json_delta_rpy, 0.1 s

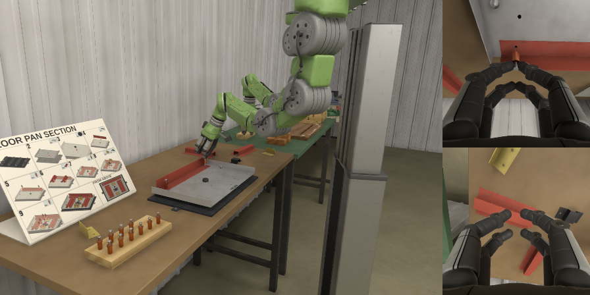R 284 -551 970, 0 0 -100, 6 100 0, 12, tips 18 -14 147, 18 14 146, -18 14 147, -18 -14 147. L 464 -213 941, 40 -14 -91, 34 94 1, 4, tips 19 9 147, 18 -11 147, -18 -7 146, -18 6 146. Base. Camera 212 1151 1352, 12 -96 -27, -99 -13 2

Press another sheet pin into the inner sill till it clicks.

{"left": {"position": {"x": 0.4, "y": -0.1, "z": -1.5}, "grip": 0.00}}
